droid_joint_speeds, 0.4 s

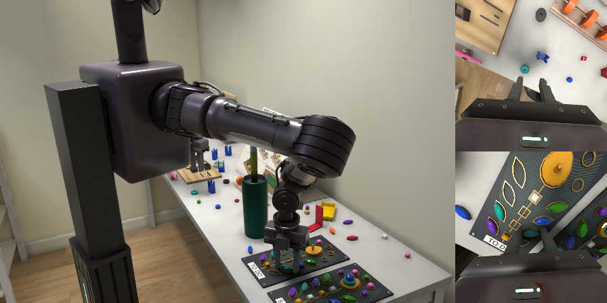R joints 73 77 -113 124 -57 -25 103, 285 -301 821, 0 -1 -100, 46 -89 0, 40. L joints 99 66 -117 120 -72 -6 -29, 378 276 918, 0 0 -100, 15 -99 0, 34. Torso joints 780. Base. Camera -333 -903 1460, 56 76 -33, 79 -60 -5

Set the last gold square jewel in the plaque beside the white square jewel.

[0.13, -0.01, 0.13, 0.09, -0.27, 0.11, 0.10, 0.76, 0.00, 0.00, 0.00, 0.00, 0.00, 0.00, 0.00, 0.69, 0.000, 0.000, 0.000, 0.000]
